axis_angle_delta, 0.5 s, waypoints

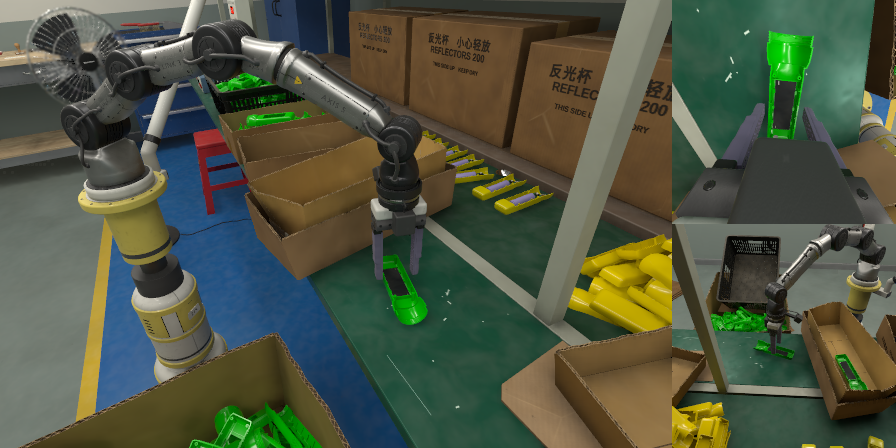R 609 -4 43, 0 0 -100, -87 -49 0, 52. Camera 722 -526 481, -33 78 -54, 93 36 -6

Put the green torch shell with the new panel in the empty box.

position: 0.0 0.0 -1.4; rotation: 0.48 -0.80 -0.36 0.1; gripper: 5.8
